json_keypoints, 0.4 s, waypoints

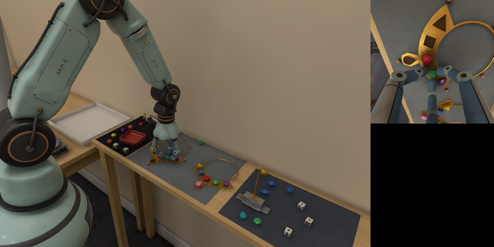R 379 79 20, -1 -1 -100, 99 -17 -1, 21, tips 0 -18 146, 16 9 146, -16 10 146. Camera 93 -640 608, 39 77 -50, 89 -45 0
{"arm": {"points": [380.6, 80.6, 140.4, 359.2, 82.3, 20.6, 399.6, 75.4, 20.3], "thumb": [0.0, -18.4, 145.9], "index": [15.7, 9.3, 145.7], "middle": [-16.2, 9.6, 146.0]}}

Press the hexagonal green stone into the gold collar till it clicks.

{"arm": {"points": [379.0, 79.1, 155.2, 364.6, 81.5, 35.2, 393.5, 76.6, 35.2], "thumb": [0.0, -11.3, 146.7], "index": [10.6, 6.2, 146.5], "middle": [-9.6, 5.6, 146.9]}}
